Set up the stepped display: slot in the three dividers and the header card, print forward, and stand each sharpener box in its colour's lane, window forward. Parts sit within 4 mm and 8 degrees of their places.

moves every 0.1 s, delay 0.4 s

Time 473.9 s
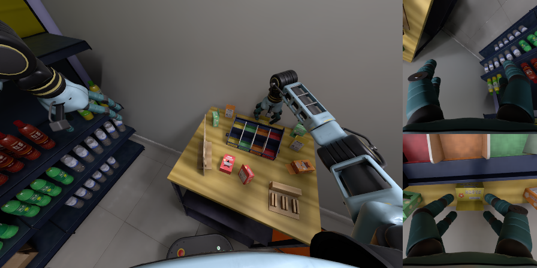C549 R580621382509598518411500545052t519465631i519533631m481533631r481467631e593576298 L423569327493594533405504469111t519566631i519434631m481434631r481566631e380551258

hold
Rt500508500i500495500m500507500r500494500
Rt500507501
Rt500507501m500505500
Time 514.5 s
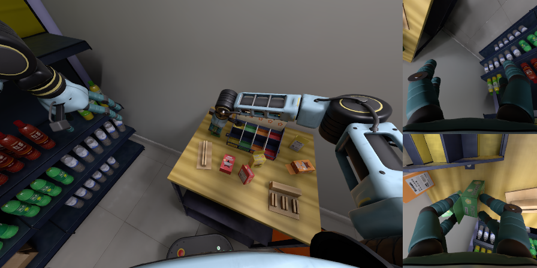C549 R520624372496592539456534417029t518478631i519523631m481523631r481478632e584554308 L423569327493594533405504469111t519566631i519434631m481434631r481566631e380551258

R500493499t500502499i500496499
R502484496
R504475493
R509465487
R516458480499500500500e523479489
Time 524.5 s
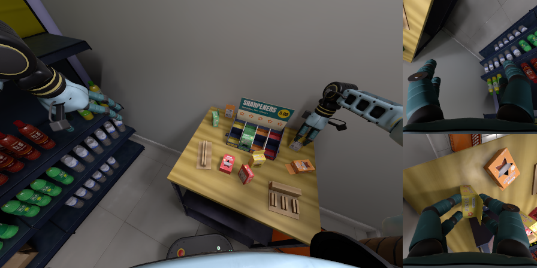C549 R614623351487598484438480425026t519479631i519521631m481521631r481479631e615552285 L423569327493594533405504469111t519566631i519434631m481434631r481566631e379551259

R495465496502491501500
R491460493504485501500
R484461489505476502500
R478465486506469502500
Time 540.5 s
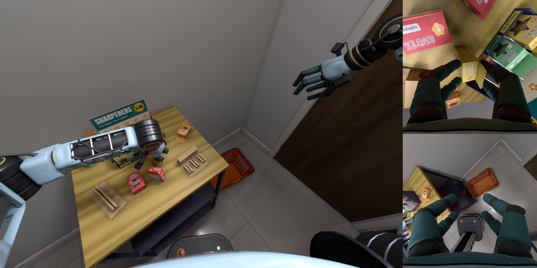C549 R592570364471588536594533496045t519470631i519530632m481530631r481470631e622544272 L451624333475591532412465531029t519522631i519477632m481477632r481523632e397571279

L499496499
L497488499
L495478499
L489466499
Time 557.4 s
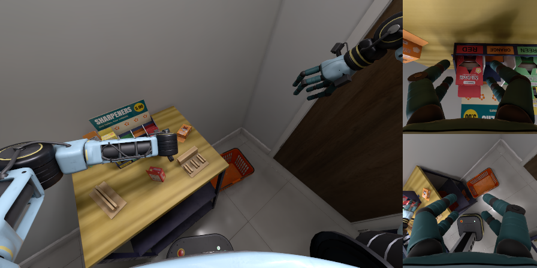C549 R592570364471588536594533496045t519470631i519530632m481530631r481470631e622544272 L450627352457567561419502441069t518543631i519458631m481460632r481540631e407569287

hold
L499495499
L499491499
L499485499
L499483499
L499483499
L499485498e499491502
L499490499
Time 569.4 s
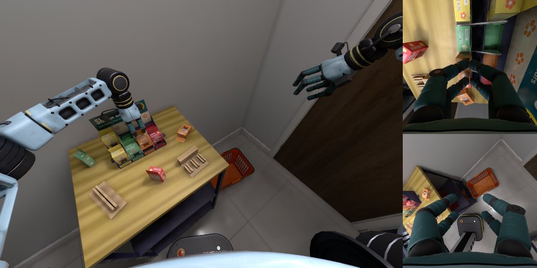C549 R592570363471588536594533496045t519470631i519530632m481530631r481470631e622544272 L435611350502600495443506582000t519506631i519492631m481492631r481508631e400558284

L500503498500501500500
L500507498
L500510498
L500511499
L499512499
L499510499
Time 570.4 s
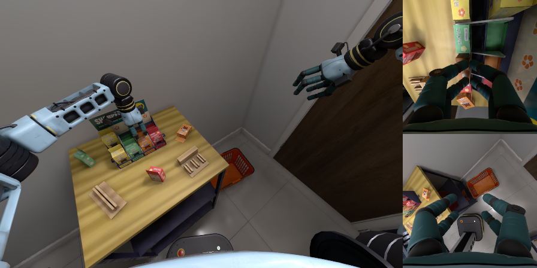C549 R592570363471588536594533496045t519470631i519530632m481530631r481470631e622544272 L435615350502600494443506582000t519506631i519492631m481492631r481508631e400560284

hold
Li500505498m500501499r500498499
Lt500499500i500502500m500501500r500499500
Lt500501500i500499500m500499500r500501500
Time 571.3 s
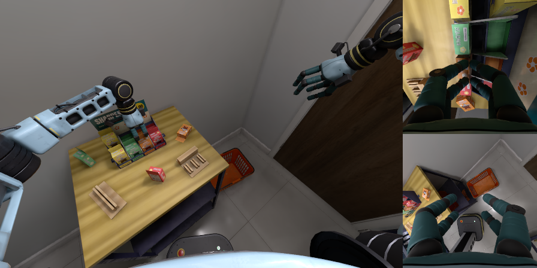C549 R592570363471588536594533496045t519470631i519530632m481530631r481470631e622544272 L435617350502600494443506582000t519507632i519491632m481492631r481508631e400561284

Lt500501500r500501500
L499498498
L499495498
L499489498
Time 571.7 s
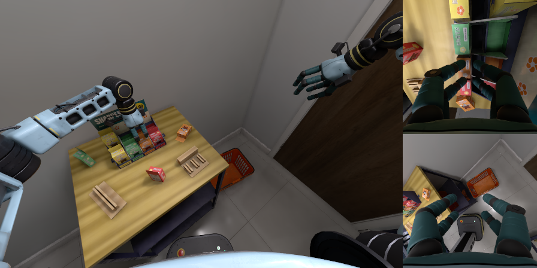C549 R592570363471588536594533496045t519470631i519530632m481530631r481470631e622544272 L435617350502600494443506582013t519514631i519485631m481486631r481514631e400561284

L499485499
L499483499
L499483499e500490501
L500487499
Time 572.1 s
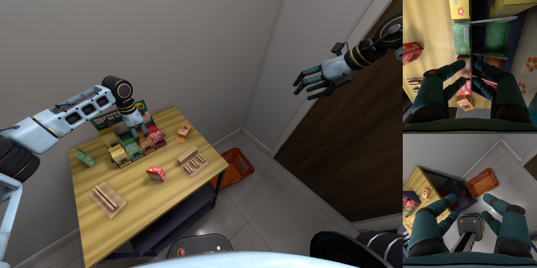C549 R592570363471588536594533496045t519470631i519530632m481530631r481470631e622544272 L435616350502600494443506582014t519515631i519485631m481485631r481515631e400560284

L499491499
hold
hold
hold
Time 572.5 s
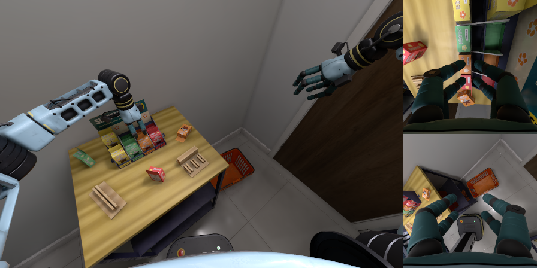C549 R592570363471588536594533496045t519470631i519530632m481530631r481470631e622544272 L435611350502600495443506582014t519515631i519485631m481485631r481515631e400558284

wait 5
L501496498500499500500t500513500i500488500m500487500r500513500
L505493498501498500500t500524500i500476500m500475500r500525500
L514489499502495499500t500524500i500475500m500475500r500525500
L525488501504491499500i500483500
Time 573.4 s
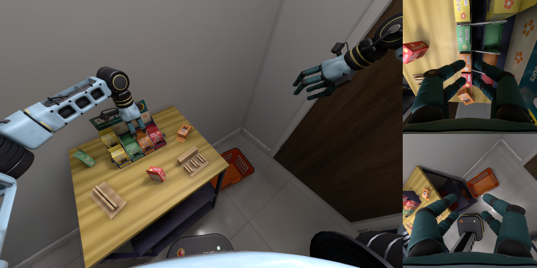C549 R592570363471588536594533496045t519470631i519530632m481530631r481470631e622544272 L435610350502600494443506582014t519515631i519485631m481485631r481515631e400557284

L540491503506487498500
L551496506508483497500
L559506511509481496500m500498500
L562515515510479495500
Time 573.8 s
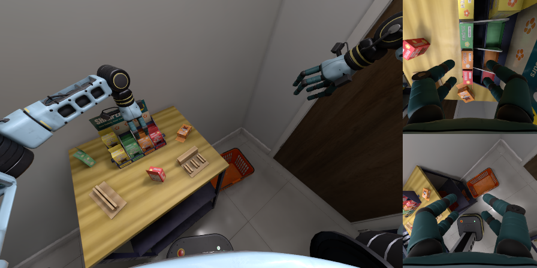C549 R592570363471588536594533496045t519470631i519530632m481530631r481470631e622544272 L439607350503600496440505580063t519540631i519461631m481461631r481539631e400556285

L558527520510479495500
L551535522510479494500e533517514
L539539521509481494500e528517510
L528539518508484494500
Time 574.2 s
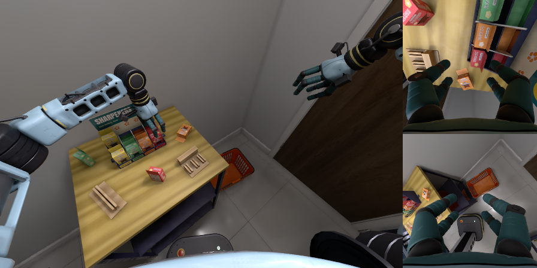C549 R592570364471588536594533496045t519470631i519530632m481530631r481470631e622544272 L456608354506600506425500566067t519542631i519458631m481458631r481542631e407558289

L517532512507488495500
L509524508505492497500
L503514504503495498500
hold
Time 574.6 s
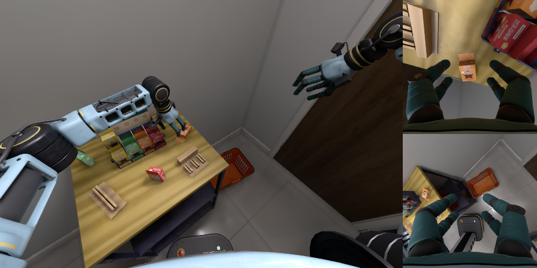C549 R592570363471588536594533496045t519470631i519530632m481530631r481470631e622544271 L471619362509598517412499547067t519542631i519458631m481458631r481542631e417563293

L499502499
hold
hold
hold
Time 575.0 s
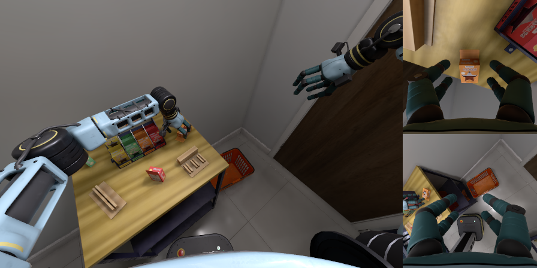C549 R592569363471588536594533496045t519470631i519530632m481530631r481470631e622544272 L474626364510597522409500541067t519542631i519458631m481458631r481542631e419566293

L499503499t500495500i500505500m500505500r500495500
L499507498
L499514498
L499519498t500496500i500507500m500506500r500493500
L499522498t500499500i500501500m500501500r500499500
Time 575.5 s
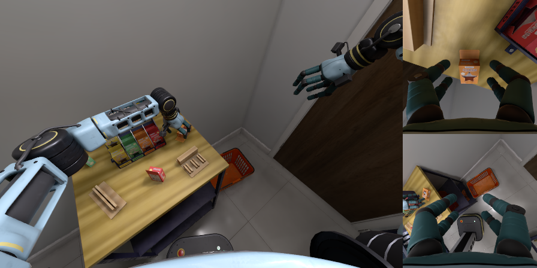C549 R592570363471588536594533496045t519470631i519530632m481530631r481470631e622544272 L474626364510597522409500541067t519542631i519458631m481458631r481542631e419567293

L499521499
L499516499501500500500t500501500
L499511499
hold
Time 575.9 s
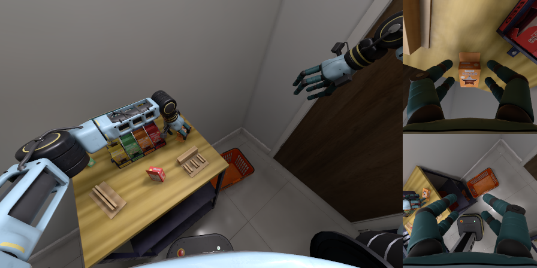C549 R592570363471588536594533496045t519470631i519530632m481530631r481470631e622544272 L474630364510597522409500541057t519537631i519463631m481463631r481537631e419568293

hold
hold
L499500498
hold
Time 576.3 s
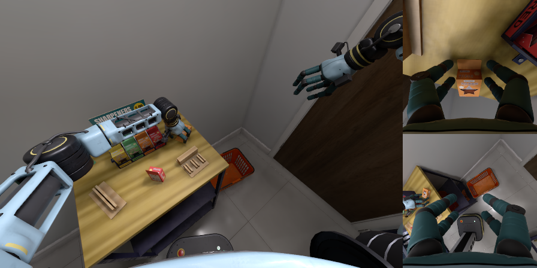C549 R592570363471588536594533496045t519470631i519530632m481530631r481470631e622544272 L474636364510597522409500541057t519537631i519463631m481463631r481537631e420571292

hold
Lt500506500i500494500m500508500r500493500
Lm500507500r500494501
Lm500507500r500494501
Lm500506500r500494500
Lm500506500r500493500
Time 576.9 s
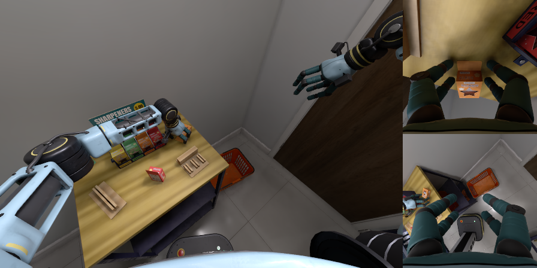C549 R592570363471588536594533496045t519470631i519530632m481530631r481470631e622544272 L474637364510597523409500541057t519537631i519463631m481463631r481536631e420571292

Lr500493500
hold
hold
Lm500506500
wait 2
L499497499
L499493499
L499485499500497500500
L499478499501494500500
L499473499502487499500
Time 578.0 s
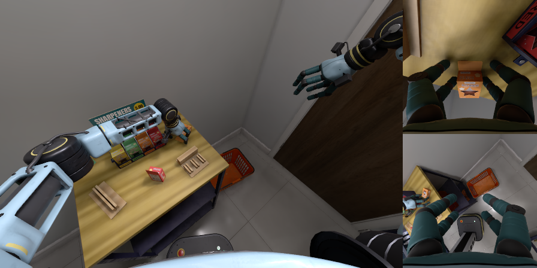C549 R592570363471588536594533496045t519470631i519530632m481530631r481470631e622544272 L474636364510597523409500541068t519542631i519458631m481469632r481531633e420571292

L498471498503480499500
L497472498504472498500e495488501
L496475498505466497500
L494478499507462496500
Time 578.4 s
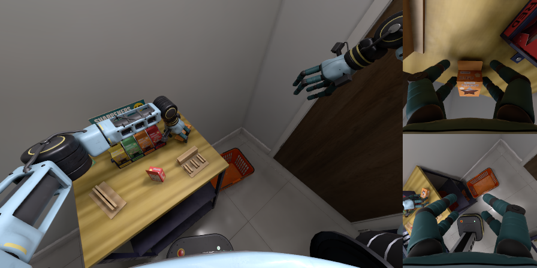C549 R592570363471588536594533496045t519470631i519530632m481530631r481470631e622544272 L474633364509597523408500538068t519542631i519458631m481469633r481531633e419570292

L492480499508461495500
L490480499509461494500
L489481498510462494500
L489481498511462493500
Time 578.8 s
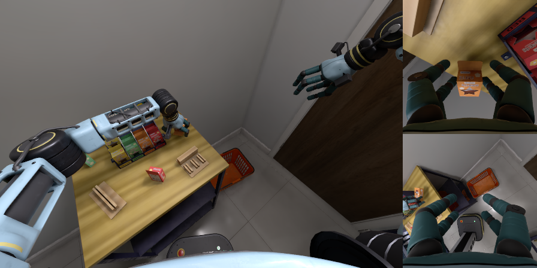C549 R592570363471588536594533496045t519470631i519530632m481530631r481470631e622544272 L473624364504596529401500512068t519542631i519458631m481469633r481531633e417567293

L488482498511462492500
L487483498512463491500
L486484498513463490500e495500498
L485484498515464489500
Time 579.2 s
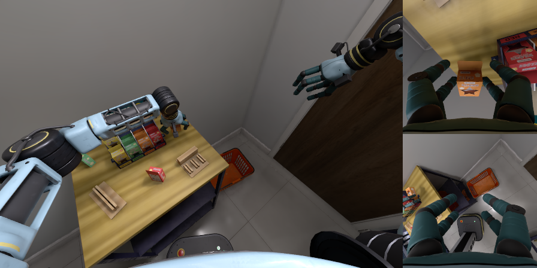C549 R592570363471588536594533496045t519470631i519530632m481530631r481470631e622544272 L470618364495593538405507469068t519542631i519458631m481469633r481531633e415566292

L485485498516464489500
L485485498516465488500
L485486498517466487500
L484486498518467486500
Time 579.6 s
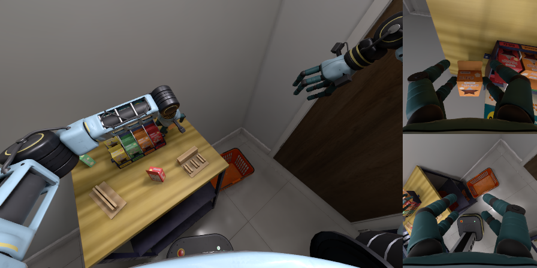C549 R592570363471588536594533496045t519470631i519530632m481530631r481470631e622544272 L466612364485588545428522434068t519542631i519458631m481469633r481531633e414566291

L483486497519467486500
L483487497519468485500
L483487497520469485500
L482488496521469484500e495508494
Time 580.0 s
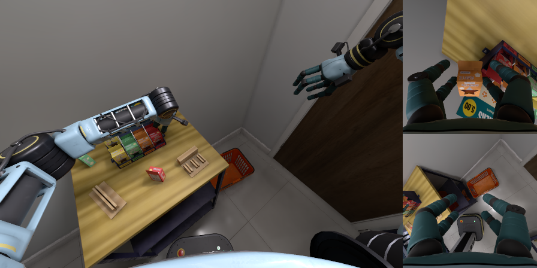C549 R592569363471588536594533496045t519470631i519530632m481530631r481470631e622544272 L461606364476581554467546417068t519542631i519458631m481469633r481531633e411568289

L482488496522470483500
L482488496523471483500
L482488496523473482500
L482489496524474482500
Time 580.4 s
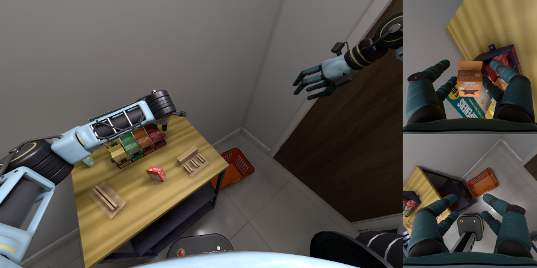C549 R592569364471588536594533496045t519470631i519530632m481530631r481470631e622544272 L456602364469574560502563423068t519542631i519458631m481469633r481531633e410571288

L481490496525474481500
L481491496526475481500
L481491496526476480500
L480491495526478480500e494511489
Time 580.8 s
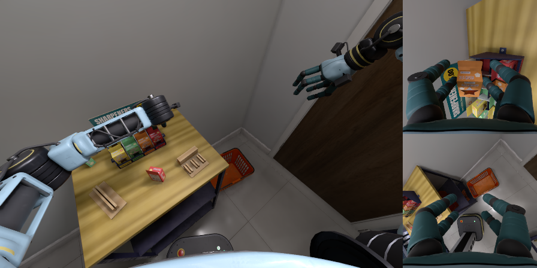C549 R592570364471588536594533496045t519470631i519530632m481530631r481470631e622544272 L449598363461564566542577451068t519542631i519458631m481469633r481531633e407575284

L480492495527479479500e493511488
L480493495528480479500e492511487
L480495495528481479500
L480497494529482478500
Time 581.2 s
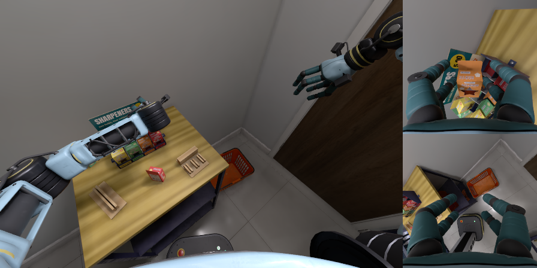C549 R592570364471588536594533496045t519470631i519530632m481530631r481470631e622544272 L444595362455554571565575484068t519542631i519458631m481469633r481531633e406579282

L480499494529483478500
L481503494529485478500e499523479
L483507494528487479500e505529476
L486510495524489482500e509531476
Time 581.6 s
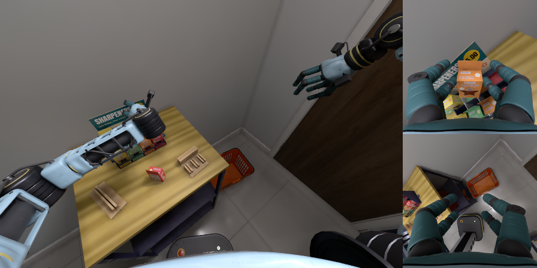C549 R592570364471588536594533496045t519470631i519530632m481530631r481470631e622544272 L437592361449542575581552526068t519542631i519458631m481469633r481531633e403584276

L490511496520491486500e512529479
L494510497514494491500e512522484
L496508498509496494500e510516489
L498505498e506509494
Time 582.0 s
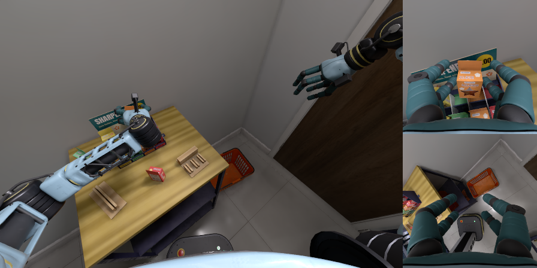C549 R592570364471588536594533496045t519470631i519530632m481530631r481470631e622544272 L431593359445532578584523550068t519542631i519458631m481469633r481531633e402590270

hold
hold
hold
L499500498
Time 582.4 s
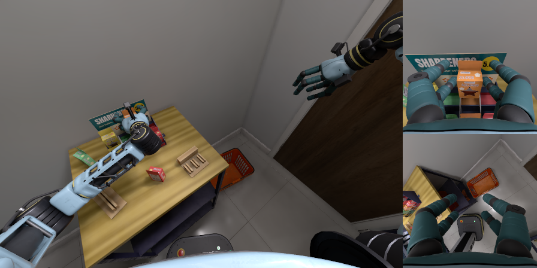C549 R592570364471588536594533496045t519470631i519530632m481530631r481470631e622544272 L429596359442524578581500559068t519542631i519458631m481469633r481531633e406599264

L500501498e504505496
L500505497501500500500e506509493
L500509497e508511491
L500514497e509513489
L499517498501500500500e511514488
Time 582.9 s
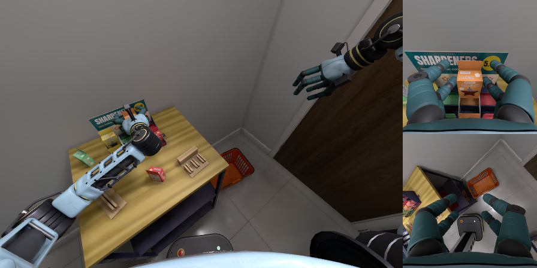C549 R592570364471588536594533496045t519470631i519530632m481530631r481470631e622544272 L429596359442524578580499560068t519542631i519458631m481469633r481531633e406599264

L499518498e512514488
L499517499e510512489
L499514499e509509491
L499512499e508508492
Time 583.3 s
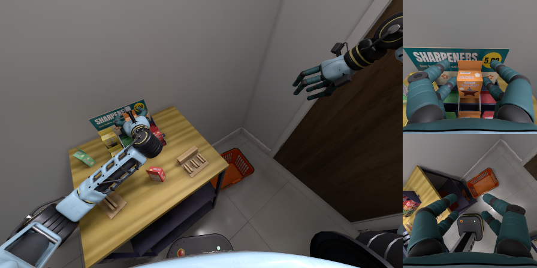C549 R592570364471588536594533496045t519470631i519530632m481530631r481470631e622544272 L429600358442524578580499560068t519542631i519458631m481469633r481531633e409603260

L499509499e508507493
L499506499e508506494
Le506504496
L499501499
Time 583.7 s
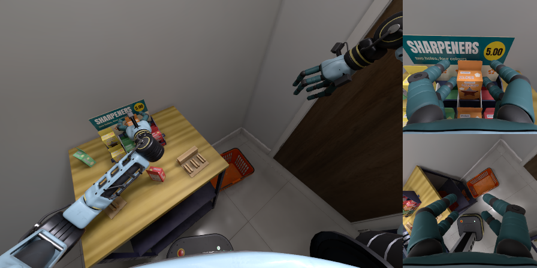C549 R592570364471588536594533496045t519470631i519530632m481530631r481470631e622544272 L429605358442523578580499560068t519542631i519458631m481469633r481531633e412606257

hold
hold
hold
Lm500490500r500510500
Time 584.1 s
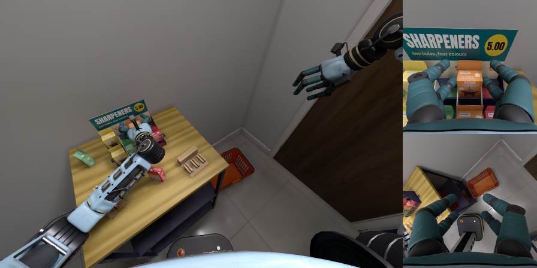C549 R592570364471588536594533496045t519470631i519530632m481530631r481470631e622544272 L429607358442523578580499560068t519542631i519458631m481469633r481531633e414608255

hold
Lm500490500r500510500
Lm500494499r500506499
Lm500498499r500502499
Lm500501499r500500499
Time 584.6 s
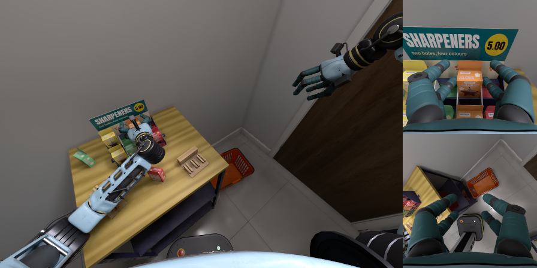C549 R592570364471588536594533496045t519470631i519530632m481530631r481470631e622544272 L429608358442523578580499560068t519542631i519458631m481466633r481534633e415608255

Lr500499499
hold
hold
L499496498t500497500i500504500m500503499r500497500
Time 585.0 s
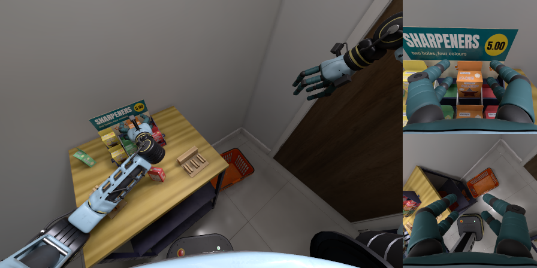C549 R592570364471588536594533496045t519470631i519530632m481530631r481470631e622544272 L429608358442523578580499560068t519542631i519458631m481459632r481541632e415608255

L499490498499501500500e504503500
L498481497496502502500t500499500i500501500m500499500r500501500e506503500
L497474497492504504500
L492468495486506508500
L488466494480509511500
L481468491475512514500
L477472489472515515500
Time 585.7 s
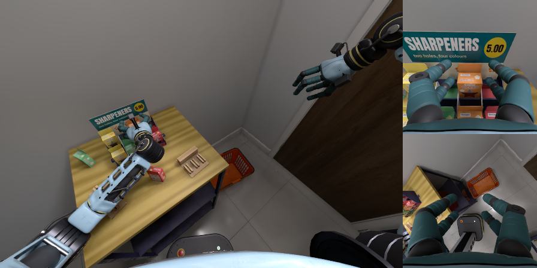C549 R592570364471588536594533496045t519470631i519530632m481530631r481470631e622544272 L429605358443524578581500559063t519540631i519460631m481462631r481538631e415609255

L472477487471518516500e465475505
L469482486471519516500
L466487485471521516500
L465491484472522515500
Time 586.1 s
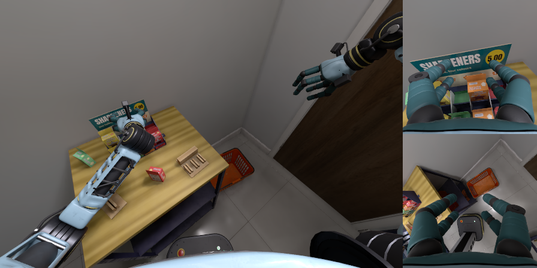C549 R592570364471588536594533496045t519470631i519530632m481530631r481470631e622544272 L425594356448536577585523547064t519541631i519460631m481460631r481540631e409604258

L465495483473524515500
L465497483474526514500
L465500483476527513500
L465502483477528513500
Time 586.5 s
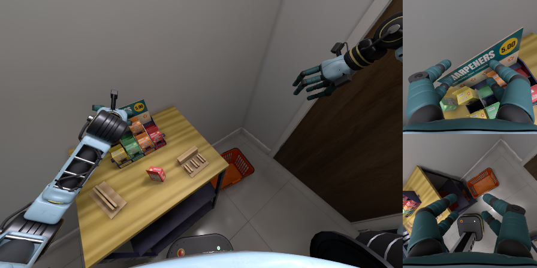C549 R592570364471588536594533496045t519470631i519530632m481530631r481470631e622544272 L415589352456552573585550515065t519541631i519460631m481460631r481540631e397595257

L466504482478529512500e471466473
L466506482479530511500
L466507482480531510500
L467509482481533509500
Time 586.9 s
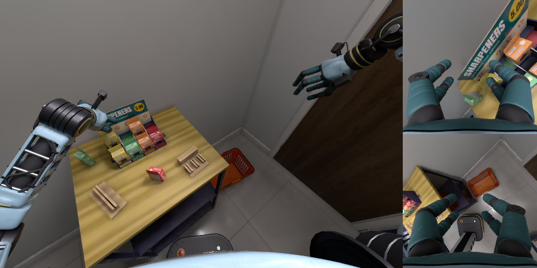C549 R592570364471588536594533496045t519470631i519530632m481530631r481470631e622544272 L404588346467566567575562475065t519541631i519460631m481460631r481540631e386586249

L468511482483534508500
L469513482484535508500
L470516483486535507500
L471518483487536506500
